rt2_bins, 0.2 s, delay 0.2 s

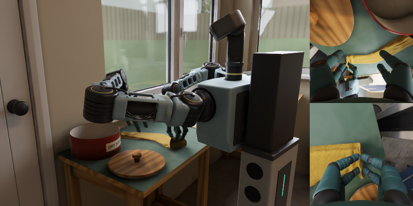R 273 59 44, -27 6 -96, -94 21 27, 0, tips 19 -10 128, 19 6 126, -19 9 128, -19 -9 128. L 383 206 121, -8 -37 -93, 98 -20 -1, 81, tips 19 48 131, 19 -48 131, -19 -48 131, -19 48 131. Base. Camera -448 830 466, 73 -64 -24, -66 -75 -1

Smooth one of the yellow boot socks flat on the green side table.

0 141 125 120 133 151 128 255 128 128 128 128 128 128 128 129 128 128 127 129 128 128 128 128 128 128 70 128 128 128 128 128 128 128 128 128 128 128 128 128 128 128
